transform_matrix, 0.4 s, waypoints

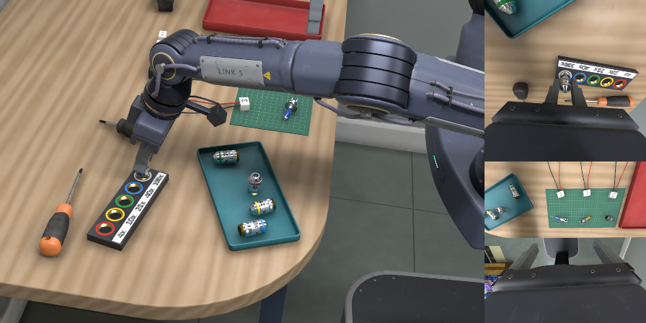R 423 -88 226, 0 0 -100, 0 -100 0, 110. L 686 153 52, 25 -2 -97, 19 98 2, 22. Camera 519 1147 944, 0 -75 -66, -100 -6 7
right matrix: 1.000 -0.001 -0.002 0.423 -0.001 -1.000 -0.001 -0.088 -0.002 0.001 -1.000 0.226; gripper: 0.110
left matrix: -0.949 0.189 0.252 0.686 0.189 0.982 -0.025 0.153 -0.252 0.024 -0.967 0.052; gripper: 0.022

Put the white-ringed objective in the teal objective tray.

right matrix: 1.000 -0.001 -0.001 0.423 -0.001 -1.000 0.000 -0.088 -0.001 0.000 -1.000 0.226
left matrix: -0.788 -0.558 0.258 0.686 -0.582 0.813 -0.022 0.152 -0.198 -0.168 -0.966 0.052; gripper: 0.017
